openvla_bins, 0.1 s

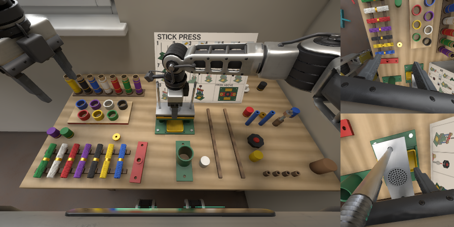R 16 -26 537, 0 57 82, 1 -82 57, 71. L -261 -66 322, 0 58 82, 34 -77 54, 69. Base. Head 0 55. Camera 536, 0 -57 -82

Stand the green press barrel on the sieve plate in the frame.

128 125 124 128 128 128 165 128 128 128 128 128 128 161 128 128 128 128 128
